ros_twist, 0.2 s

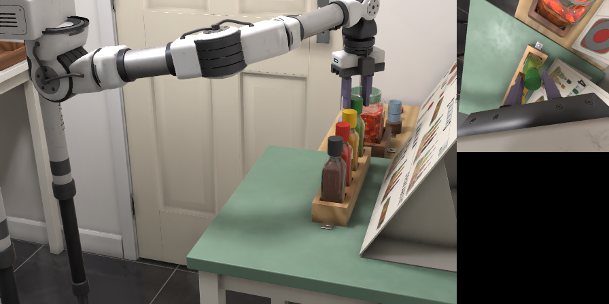R 846 221 171, 0 0 -100, 83 55 0, 38. Base. Camera 892 -1272 712, -21 89 -41, 98 22 -3

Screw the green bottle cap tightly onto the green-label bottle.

twist: {linear: {x: 0.000, y: 0.000, z: 0.000}, angular: {x: 0.00, y: 0.00, z: 0.00}}
gripper: {position: 0.000}
cmd_vel: {linear: {x: 0.000, y: 0.000}, angular: {z: 0.00}}
